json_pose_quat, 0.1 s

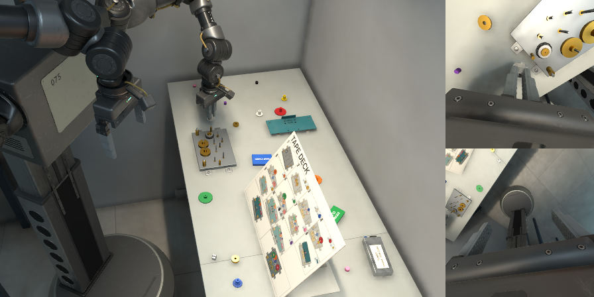R 362 -130 555, 0 0 -100, 0 -100 0, 110. L 275 495 77, 0 0 -100, -36 -93 0, 10. Base. Camera 825 -687 1231, -27 64 -72, 92 40 1
{"right": {"position": [0.362, -0.130, 0.555], "rotation": [0.000, 1.000, 0.000, 0.001], "gripper": 0.110}, "left": {"position": [0.275, 0.495, 0.077], "rotation": [0.001, 0.983, -0.181, 0.001], "gripper": 0.010}, "base": [0.000, 0.000, 0.000]}

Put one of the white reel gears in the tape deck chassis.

{"right": {"position": [0.364, -0.130, 0.554], "rotation": [0.000, 1.000, 0.000, 0.000]}, "left": {"position": [0.305, 0.445, 0.081], "rotation": [-0.001, 0.984, -0.177, -0.004], "gripper": 0.000}}
